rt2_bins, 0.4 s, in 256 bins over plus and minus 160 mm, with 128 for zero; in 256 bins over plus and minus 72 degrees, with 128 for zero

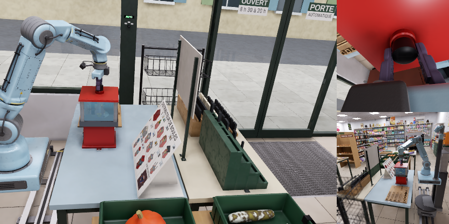R 435 251 1107, 0 0 -100, -25 -97 0, 35. Base. Camera 422 -1161 1625, 23 88 -42, 97 -22 9

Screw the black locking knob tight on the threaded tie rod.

0 137 121 128 128 128 45 252 128 128 128
